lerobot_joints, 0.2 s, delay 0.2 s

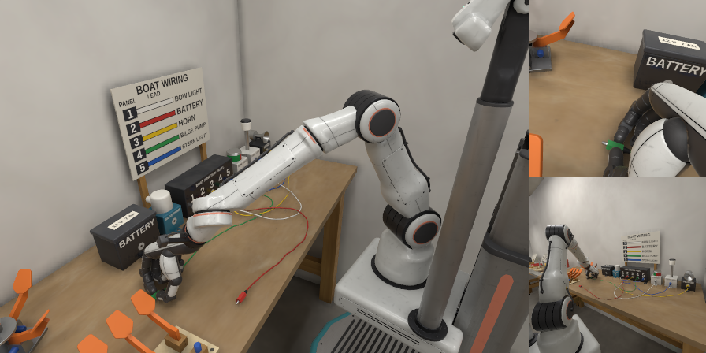R joints -54 22 100 -42 30 82, 488 556 819, -8 39 -92, 100 1 -9, 0, tips 25 49 154, 27 79 155, 9 61 102, -14 57 91, -30 56 82. Torso joints 346. Base. Camera -109 814 1459, 58 -67 -46, -77 -64 -3
{"j1.pos": -54.0, "j2.pos": 21.9, "j3.pos": 100.4, "j4.pos": -41.9, "j5.pos": 29.6, "j6.pos": 81.5, "grip.pos": 0, "thumb_x.pos": 24.8, "thumb_y.pos": 49.4, "thumb_z.pos": 154.2, "index_x.pos": 26.8, "index_y.pos": 78.6, "index_z.pos": 155.4, "middle_x.pos": 9.3, "middle_y.pos": 61.4, "middle_z.pos": 102.4, "ring_x.pos": -13.8, "ring_y.pos": 56.8, "ring_z.pos": 90.9, "little_x.pos": -30.4, "little_y.pos": 55.8, "little_z.pos": 81.9, "t1.pos": 345.6, "forward.pos": 0.0, "left.pos": 0.0, "turn_left.pos": 0.0}

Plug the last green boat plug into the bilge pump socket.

{"j1.pos": -53.8, "j2.pos": 21.1, "j3.pos": 100.2, "j4.pos": -41.1, "j5.pos": 30.7, "j6.pos": 80.1, "grip.pos": 0, "thumb_x.pos": 24.9, "thumb_y.pos": 54.5, "thumb_z.pos": 152.2, "index_x.pos": 26.7, "index_y.pos": 75.4, "index_z.pos": 154.6, "middle_x.pos": 9.3, "middle_y.pos": 61.1, "middle_z.pos": 94.6, "ring_x.pos": -13.7, "ring_y.pos": 57.3, "ring_z.pos": 84.5, "little_x.pos": -29.5, "little_y.pos": 57.4, "little_z.pos": 76.6, "t1.pos": 345.6, "forward.pos": 0.0, "left.pos": 0.0, "turn_left.pos": 0.0}
